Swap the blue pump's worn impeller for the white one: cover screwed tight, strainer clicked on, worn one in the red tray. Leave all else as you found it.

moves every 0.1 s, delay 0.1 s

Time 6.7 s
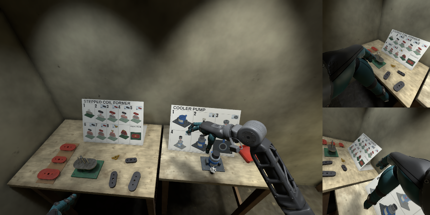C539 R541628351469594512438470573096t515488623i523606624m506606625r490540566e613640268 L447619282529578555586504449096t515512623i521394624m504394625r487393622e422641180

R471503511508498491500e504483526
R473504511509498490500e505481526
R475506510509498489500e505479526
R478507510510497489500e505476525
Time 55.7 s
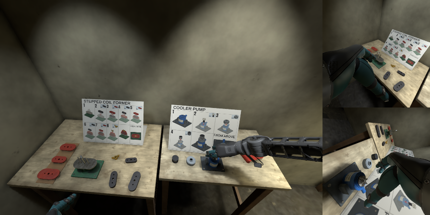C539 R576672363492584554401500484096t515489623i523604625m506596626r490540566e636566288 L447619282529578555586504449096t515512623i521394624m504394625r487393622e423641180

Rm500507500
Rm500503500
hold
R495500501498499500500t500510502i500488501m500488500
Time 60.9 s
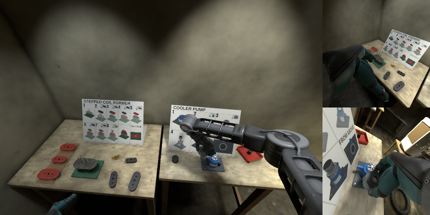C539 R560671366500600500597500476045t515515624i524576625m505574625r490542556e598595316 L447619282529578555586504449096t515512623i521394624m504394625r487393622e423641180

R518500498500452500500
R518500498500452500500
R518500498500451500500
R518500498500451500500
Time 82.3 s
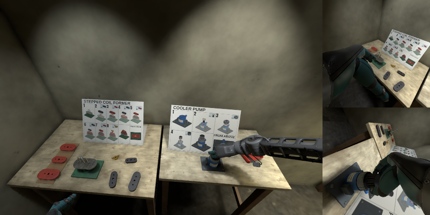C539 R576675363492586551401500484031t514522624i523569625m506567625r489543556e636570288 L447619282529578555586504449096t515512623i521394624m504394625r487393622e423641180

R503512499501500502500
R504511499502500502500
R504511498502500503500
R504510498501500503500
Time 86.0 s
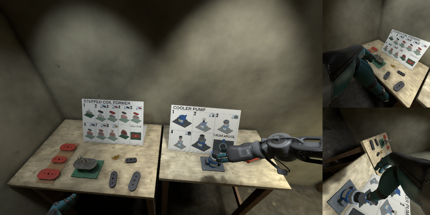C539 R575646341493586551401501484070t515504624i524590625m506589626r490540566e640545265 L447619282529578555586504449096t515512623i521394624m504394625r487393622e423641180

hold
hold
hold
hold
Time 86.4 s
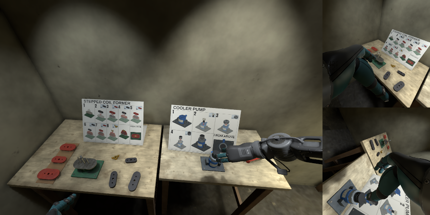C539 R575646341493586551401501484070t515504624i524590625m506589626r490540566e640545265 L447619282529578555586504449096t515512623i521394624m504394625r487393622e423641180

done
